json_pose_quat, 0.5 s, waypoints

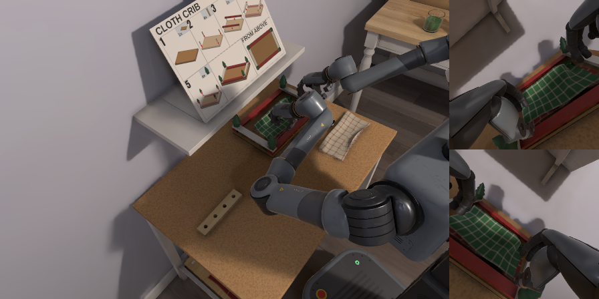R 644 -204 102, 5 3 -100, 98 21 5, 34, tips 17 22 124, 26 72 125, 6 72 125, -13 41 67. L 598 -26 102, 6 0 -100, -98 -21 -6, 34, tips 17 -21 123, 26 -72 125, 6 -72 124, -13 -41 67. Base. Camera -42 614 1058, 55 -32 -77, -59 -80 -9
{"right": {"position": [0.644, -0.204, 0.102], "rotation": [0.011, 0.629, 0.777, 0.026], "gripper": 0.034, "thumb": [0.017, 0.022, 0.124], "index": [0.026, 0.072, 0.125], "middle": [0.006, 0.072, 0.125], "ring": [-0.013, 0.041, 0.067]}, "left": {"position": [0.598, -0.026, 0.102], "rotation": [0.018, -0.778, 0.628, -0.024], "gripper": 0.034, "thumb": [0.017, -0.021, 0.123], "index": [0.026, -0.072, 0.125], "middle": [0.006, -0.072, 0.124], "ring": [-0.013, -0.041, 0.067]}, "base": [0.000, 0.000, 0.000]}

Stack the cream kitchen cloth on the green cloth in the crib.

{"right": {"position": [0.534, -0.262, 0.102], "rotation": [0.007, 0.618, 0.786, 0.004], "gripper": 0.033, "index": [0.026, 0.071, 0.124]}, "left": {"position": [0.490, -0.083, 0.100], "rotation": [0.009, -0.786, 0.618, 0.000], "thumb": [0.017, -0.021, 0.124], "ring": [-0.013, -0.040, 0.066]}}
